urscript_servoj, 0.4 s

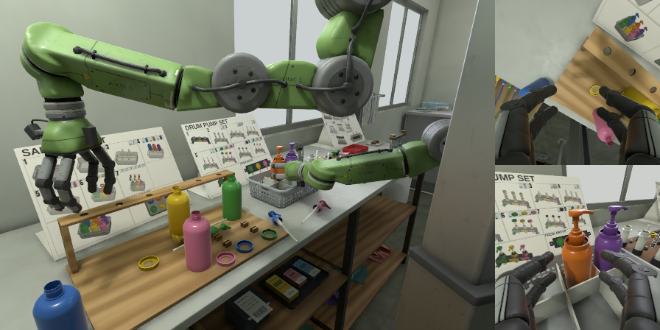R joints -57 -9 36 47 79 58 -6, 524 135 948, 97 9 -24, 9 -100 0, 69, tips 18 -42 146, 18 42 146, -18 42 146, -18 -43 147. L joints 81 7 73 25 131 134 -156, 161 688 1059, 1 -1 -100, 90 -44 1, 62, tips 18 39 147, 18 -39 146, -18 -39 147, -18 39 147. Torso joints 841. Base. Camera -375 493 1276, 92 -22 -31, -23 -97 0
servoj([-0.9936, -0.1484, 0.6290, 0.8119, 1.3869, 1.0185, -0.1084]) # right
rq_move(116) # right
set_thumb([0.018, -0.042, 0.146]) # right
set_index([0.018, 0.042, 0.146]) # right
set_middle([-0.018, 0.042, 0.146]) # right
set_ring([-0.018, -0.043, 0.147]) # right
servoj([1.4120, 0.1203, 1.2747, 0.4433, 2.2872, 2.3339, -2.7270]) # left
rq_move(129) # left
set_thumb([0.018, 0.039, 0.147]) # left
set_index([0.018, -0.039, 0.146]) # left
set_middle([-0.018, -0.039, 0.147]) # left
set_ring([-0.018, 0.039, 0.147]) # left
set_torso([0.841])
set_base([0.000, 0.000, 0.0000])

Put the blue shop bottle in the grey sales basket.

set_index([0.018, 0.043, 0.147]) # right
set_ring([-0.018, -0.042, 0.147]) # right
servoj([1.6024, 0.1610, 1.1722, 0.4519, 2.3394, 2.2382, -2.7341]) # left
set_middle([-0.018, -0.040, 0.147]) # left
set_base([0.000, 0.000, -0.0002])
